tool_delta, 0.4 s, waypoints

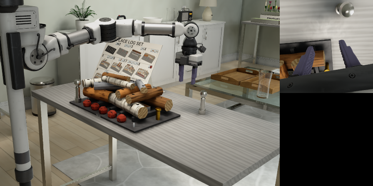R 219 403 1481, -1 100 0, 78 0 -63, 52. Base. Camera 565, 1 30 95, 100 -2 0

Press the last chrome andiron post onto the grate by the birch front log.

R511519508500500500500 B501500500
